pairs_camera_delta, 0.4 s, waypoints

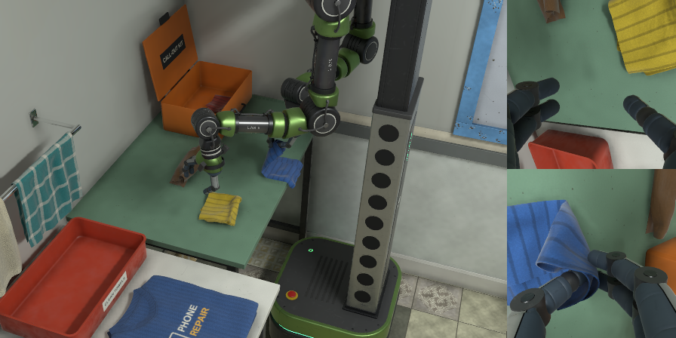R 72 -88 2257, -53 54 65, -77 -62 -11, 0, tips 0 -7 146, 12 5 147, -12 5 147. L -171 38 2006, -37 52 77, 67 72 -16, 62, tips 0 40 146, 12 -39 147, -12 -39 147. Base. Camera 1401, 1 -80 -60

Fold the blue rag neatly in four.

R: position x=+22 y=+15 z=+1 rotation rx=+0.7 ry=-1.1 rz=+1.0 thumb thumb_x=+0 thumb_y=+23 thumb_z=-13 index index_x=+0 index_y=-18 index_z=-10 middle middle_x=+0 middle_y=-19 middle_z=-10 | L: position x=+0 y=+0 z=+0 grip=+1 thumb thumb_x=+0 thumb_y=+0 thumb_z=+0 index index_x=+0 index_y=+0 index_z=+0 middle middle_x=+0 middle_y=+0 middle_z=+0
